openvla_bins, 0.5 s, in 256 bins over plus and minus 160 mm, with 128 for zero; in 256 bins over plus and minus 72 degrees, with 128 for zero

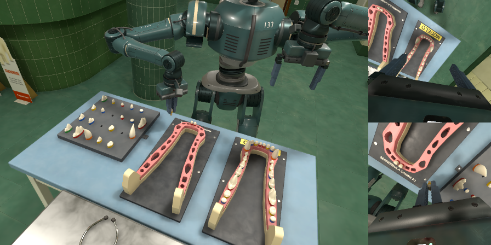R -51 -52 964, -7 76 64, -86 28 -43, 10. L 328 -118 727, -6 76 64, 99 10 -2, 110. Base. Camera 677, 6 -76 -64

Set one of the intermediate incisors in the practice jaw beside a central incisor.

205 148 122 131 101 105 0 128 128 128 128 128 128 255 128 128 128
